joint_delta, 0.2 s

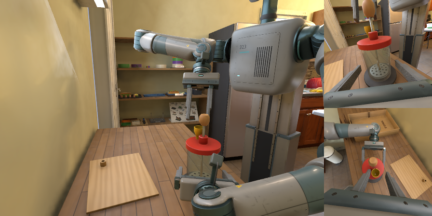R joints 98 22 -105 136 55 -69 -99, 483 30 238, 38 34 -86, 67 -74 0, 56. L joints 44 24 -49 59 -64 105 -103, 522 104 74, -62 -72 -30, -76 65 0, 128. Torso joints 841. Camera 898 460 408, -52 -83 -23, -85 53 0

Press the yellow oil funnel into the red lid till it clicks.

R557556524529576515462500 L553521468473546523497500
